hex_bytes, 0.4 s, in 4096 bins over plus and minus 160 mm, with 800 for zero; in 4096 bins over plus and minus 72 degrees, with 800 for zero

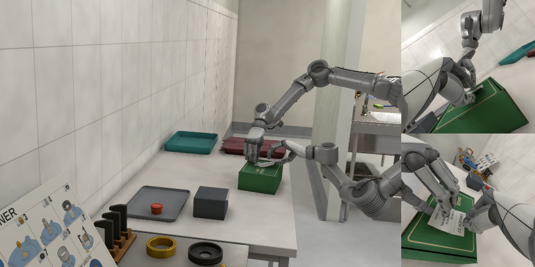R 259 532 1763, 0 99 -11, -52 -10 -85, 0, tips 18 48 133, 19 58 136, 5 50 133, -11 56 132. L 337 516 1742, -67 69 27, 65 72 -25, 23, tips 15 -29 134, 25 -69 135, 7 -69 135, -11 -69 132. Base. Camera 626, 1 23 97, 100 -4 0

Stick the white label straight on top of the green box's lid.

800800800800800800FFF80080080080080080080080080080080080080F82A7C1800800800CD780E7F8800800800800800800800800800800800800800
